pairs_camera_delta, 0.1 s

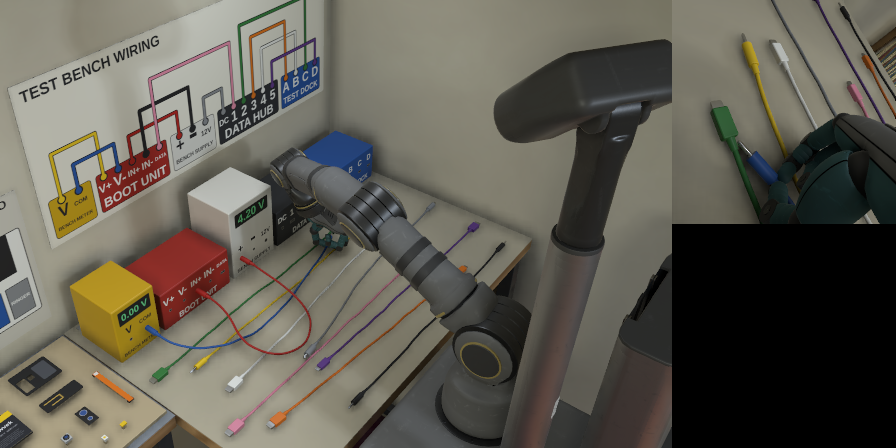R -20 51 1575, -20 72 66, 96 27 0, 0, tips 15 32 90, 16 45 91, 6 36 60. Base. Camera 995, 2 -80 -61

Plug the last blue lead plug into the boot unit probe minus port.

position x=-1 y=-9 z=-6 rotation rx=-0.1 ry=-0.3 rz=+0.2 thumb thumb_x=+1 thumb_y=+7 thumb_z=-4 index index_x=+1 index_y=-6 index_z=-3 middle middle_x=+0 middle_y=+0 middle_z=-2
